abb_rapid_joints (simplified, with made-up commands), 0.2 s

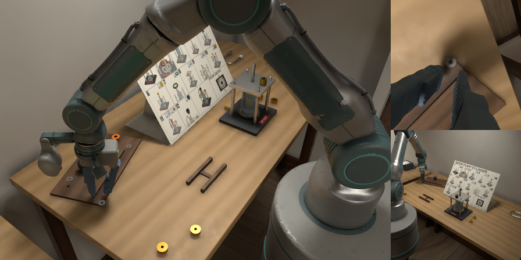R joints -36 36 100 0 38 74, 508 347 46, 9 6 -99, 61 79 10, 19. Torso joints 125. Base. Camera -65 611 695, 52 -58 -62, -75 -66 0
MoveAbsJ [-36.0,36.1,99.9,-0.1,37.6,74.1], v10, fine, tool0;
g_MoveTo 19.1;
Set_torso [125.5];
Set_base [0.0,0.0,0.0];

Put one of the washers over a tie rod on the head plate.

MoveAbsJ [-33.8,37.0,99.4,7.9,36.4,50.9], v200, fine, tool0;
